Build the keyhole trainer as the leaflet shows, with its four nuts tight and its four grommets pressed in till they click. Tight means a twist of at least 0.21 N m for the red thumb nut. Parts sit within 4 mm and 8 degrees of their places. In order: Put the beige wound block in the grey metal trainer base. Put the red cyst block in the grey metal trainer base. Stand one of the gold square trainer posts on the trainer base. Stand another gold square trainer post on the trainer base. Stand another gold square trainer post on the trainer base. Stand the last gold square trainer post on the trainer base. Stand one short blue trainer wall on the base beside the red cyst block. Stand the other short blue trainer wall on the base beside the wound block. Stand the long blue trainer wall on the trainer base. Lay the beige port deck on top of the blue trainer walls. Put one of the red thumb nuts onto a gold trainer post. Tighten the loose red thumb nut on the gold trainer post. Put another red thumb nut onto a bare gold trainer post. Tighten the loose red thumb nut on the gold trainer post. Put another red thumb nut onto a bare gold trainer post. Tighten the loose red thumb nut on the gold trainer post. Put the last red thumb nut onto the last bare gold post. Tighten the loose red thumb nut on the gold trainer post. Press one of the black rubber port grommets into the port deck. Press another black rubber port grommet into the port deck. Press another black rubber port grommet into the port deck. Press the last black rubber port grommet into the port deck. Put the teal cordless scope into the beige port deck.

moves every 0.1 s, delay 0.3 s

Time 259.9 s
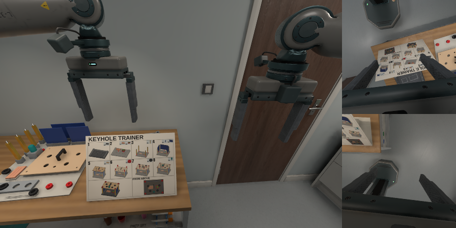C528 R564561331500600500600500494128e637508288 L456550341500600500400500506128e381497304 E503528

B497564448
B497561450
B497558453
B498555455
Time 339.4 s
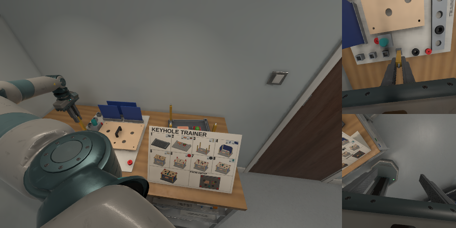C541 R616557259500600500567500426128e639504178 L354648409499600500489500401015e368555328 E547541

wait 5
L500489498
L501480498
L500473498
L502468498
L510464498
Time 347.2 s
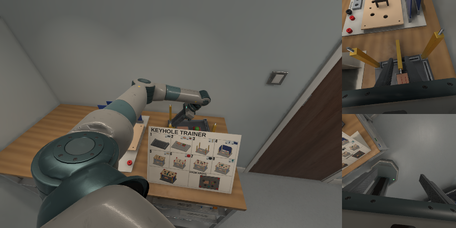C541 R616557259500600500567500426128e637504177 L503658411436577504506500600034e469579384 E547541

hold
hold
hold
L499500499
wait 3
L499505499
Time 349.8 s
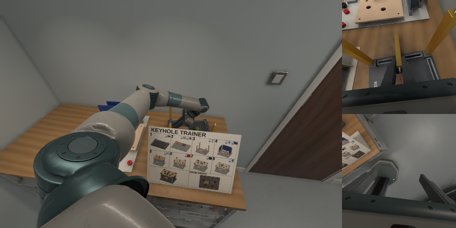C541 R616557259500600500567500426128e638504177 L502669411435576504506500600015e471585382 E547541

L500490499
L499486499
L499482499e500489503
L499478499500500499500
L500475499500499497500
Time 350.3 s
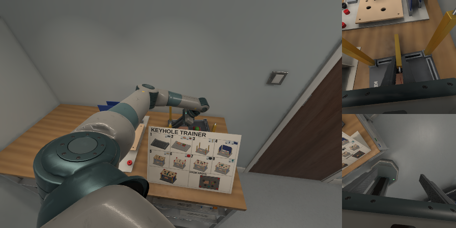C541 R616557259500600500567500426128e637504177 L502668411436576504506500600015e471584382 E547541

L502472499499499494500
L505471500499499491500
L509470501499499487500
L515469504500499484500
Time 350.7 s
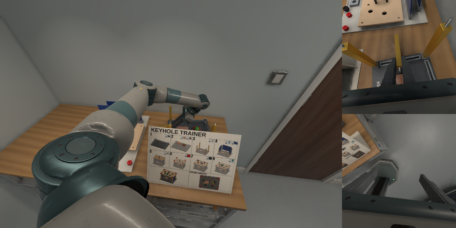C541 R616557259500600500567500426128e637504177 L503661411437578504506500600015e467579384 E547541

L519468505499499481500
L525468507499499478500
L529468509499499476500
L533469510500499474500
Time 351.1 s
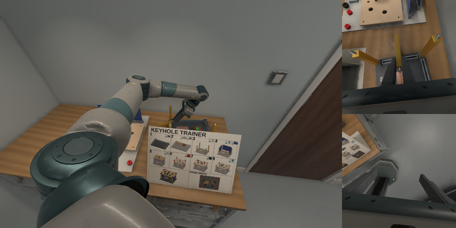C541 R616557259500600500567500426128e638504177 L506652412449586503505500600015e460573385 E547541

L537469512500499473500
L540470513500499472500
L541472514499499471500
L543475514499500471500
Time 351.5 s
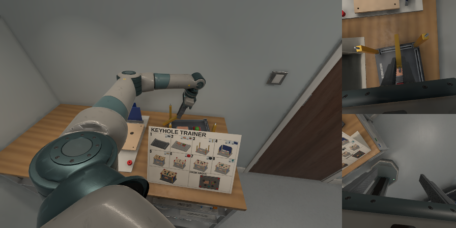C541 R616557259500600500567500426128e638504177 L515643415474596501504500600015e452569385 E547541

L544478515500499471500
L544482515500499472500
L544486515500499473500
L543490515500499475500
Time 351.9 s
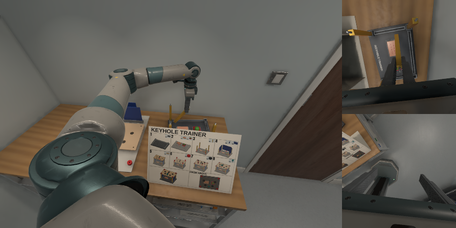C541 R616557259500600500567500426128e638504177 L529635420505600500503500600015e447568385 E547541

L542493515500499477500
L540495514500499479500e508509500
L538497513500499482500e512510500
L535499512500499485500
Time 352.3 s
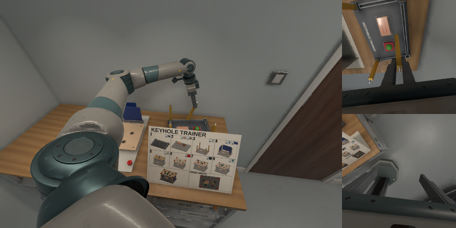C541 R616557259500600500567500426128e638504177 L543630425533594499502500600015e446571384 E547541

L532502511500499489500
L527505510500500493500
L523506508500500496500
L518507507
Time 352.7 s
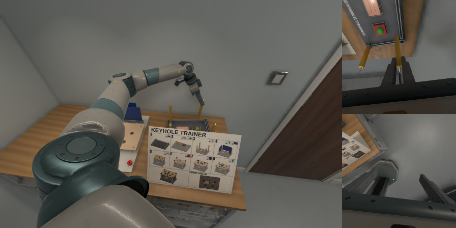C541 R616557259500600500567500426128e638504177 L555630429551586499501500600015e449574384 E547541

L515508504
L509508503
L505508501
L502506500
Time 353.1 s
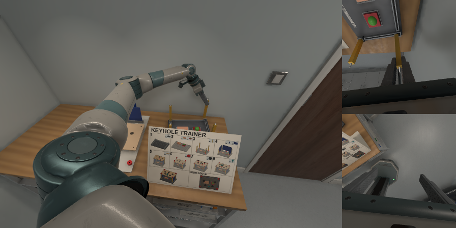C541 R616557259500600500567500426128e638504177 L563633432555584499501501600015e456576384 E547541

hold
L500501499
hold
hold
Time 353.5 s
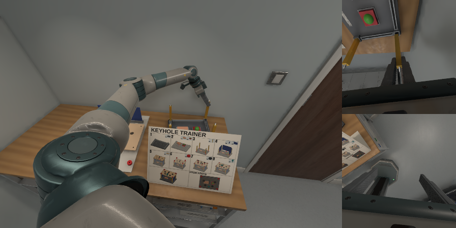C541 R616557259500600500567500426128e638504177 L565635433555584499501501600015e458577384 E547541

hold
L501501498501500499500
L501503498
L501506498
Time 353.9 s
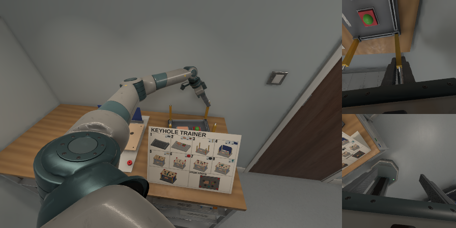C541 R616557259500600500567500426128e638504177 L565636433555584499501501600015e458578384 E547541

L500507498
L500508498
L500508499
L500511499
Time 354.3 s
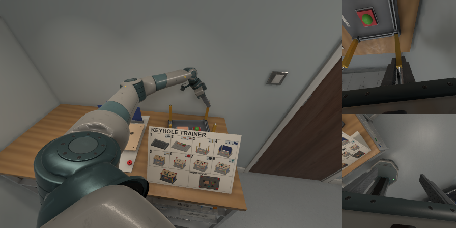C541 R616557259500600500567500426128e638504177 L565638433556583500501500600015e458579384 E547541

L500514499
L500513498
L500509498
L499505498
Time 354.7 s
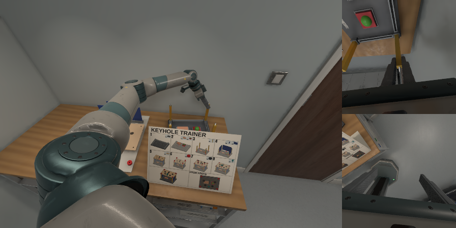C541 R616557259500600500567500426128e638504177 L565642433556583499501500600015e458580383 E547541

L499501499
hold
hold
hold
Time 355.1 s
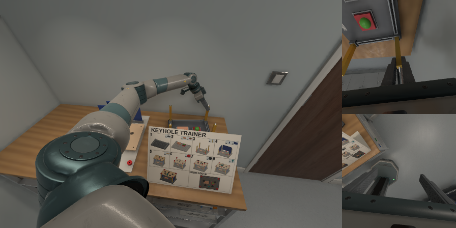C541 R616557259500600500567500426128e638504177 L565644433556583500501500600015e459582383 E547541

L500500499500500500517
hold
hold
hold
L499498498
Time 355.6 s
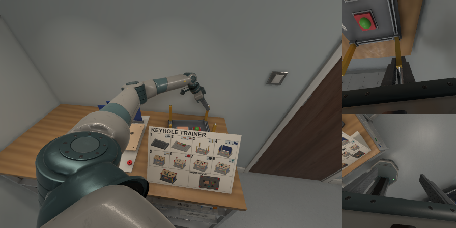C541 R616557259500600500567500426128e638504177 L565645433556583499501500600032e459582383 E547541

hold
hold
hold
hold
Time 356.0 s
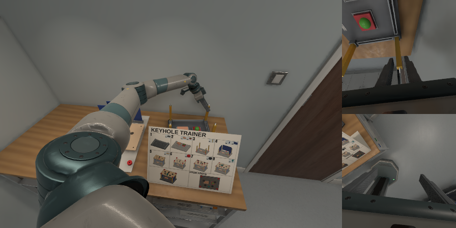C541 R616557259500600500567500426128e638504177 L565645433556583499501500600032e459582383 E547541

hold
hold
L500490499
L500481499
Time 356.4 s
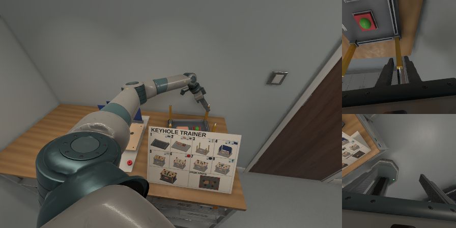C541 R616557259500600500567500426128e638504177 L565645433556583499501500600032e459582383 E547541

L499468499501500502500
L498462498500500505500
L497468498500500511500
L496479498500500517500
L495490498500500521500
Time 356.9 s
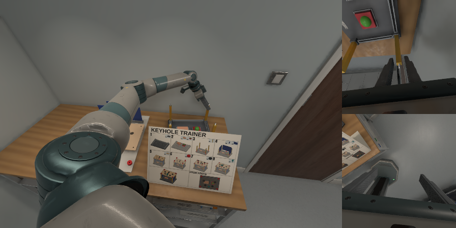C541 R616557259500600500567500426128e638504177 L565639433555584500501500600032e458578384 E547541

L494494499500500523500
L493496499501500524500
L492496499501500524500
L492495499501500523500
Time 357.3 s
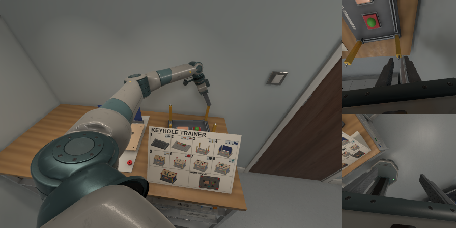C541 R616557259500600500567500426128e638504177 L564633433540592499501500600032e468571385 E547541

L492495499501500521500
L494495498500500518500
L495497498500500514500
hold
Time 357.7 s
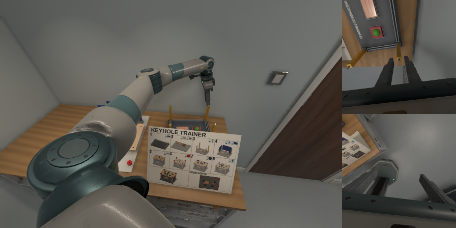C541 R616557259500600500567500426128e637504177 L562632433515599500501500600032e482566384 E547541

L498498499
hold
hold
hold
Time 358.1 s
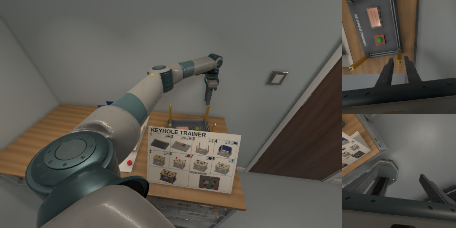C541 R615557259500600500567500426128e637504177 L560631433501600500501500600032e490563383 E547541

hold
L491496498501500500494
L480493498
L463492499
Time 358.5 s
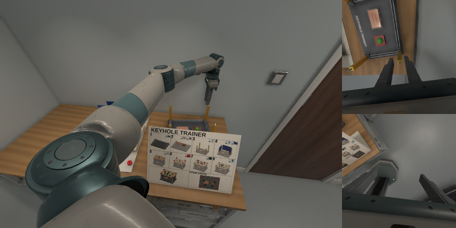C541 R615557259500600500567500426128e637504177 L560631433500600500501500600032e491563383 E547541

L450493499
L439495500499501500500
L433496499
L430497499499502500500
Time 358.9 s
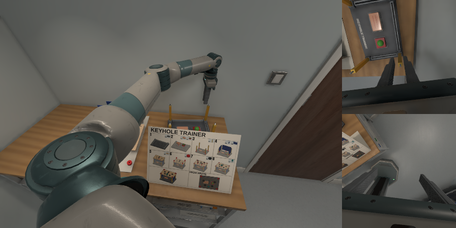C541 R615557259500600500567500426128e637504177 L553629433500600501501499600026e479563385 E547541

L429499499
L428500499
L428500499499502500500
L428500498
